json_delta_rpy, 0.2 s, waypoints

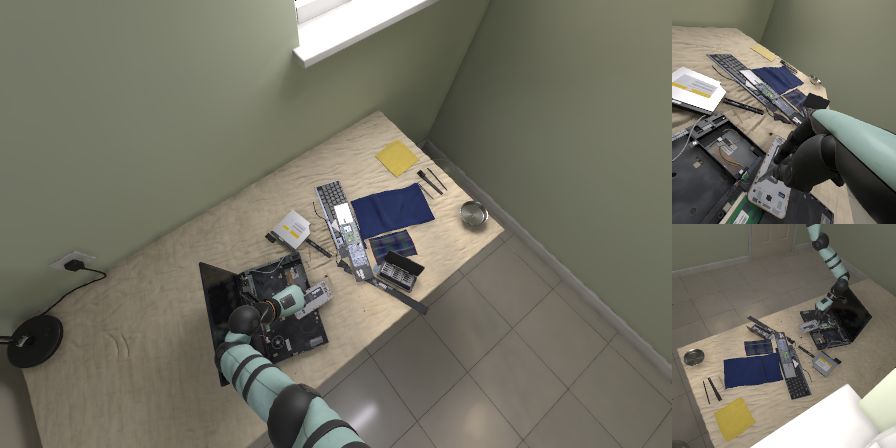R 420 13 876, 7 -2 -100, -9 -100 1, 0, tips 15 38 124, 21 53 125, 5 51 124, -12 43 55, -28 40 51. Base. Camera 246 -34 1777, 31 -22 -93, -59 -81 0

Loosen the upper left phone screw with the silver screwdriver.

{"arm": {"position": {"x": -0.7, "y": 1.0, "z": -3.0}, "rotation": {"roll": -0.2, "pitch": 0.2, "yaw": 1.8}, "thumb": {"thumb_x": 2.7, "thumb_y": 16.7, "thumb_z": -6.1}, "index": {"index_x": -1.0, "index_y": -11.4, "index_z": -4.6}, "middle": {"middle_x": 0.0, "middle_y": -4.9, "middle_z": -2.6}, "ring": {"ring_x": 0.2, "ring_y": -0.8, "ring_z": 0.6}, "little": {"little_x": 0.2, "little_y": 0.1, "little_z": -0.1}}, "base": {"forward": 0.0, "left": -0.2, "turn_left": 0.0}}
